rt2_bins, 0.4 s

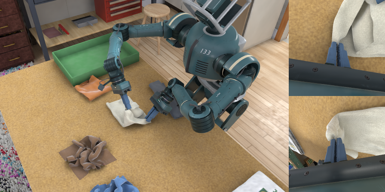R 480 -14 89, -5 58 -81, 7 -81 -59, 2. L 403 45 18, 70 -1 -71, -6 -100 -4, 5. Base. Camera 871 787 999, -37 -62 -69, -86 51 1

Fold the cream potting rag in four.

0 128 128 128 128 128 128 245 127 128 128 128 128 128 251 128 128 128
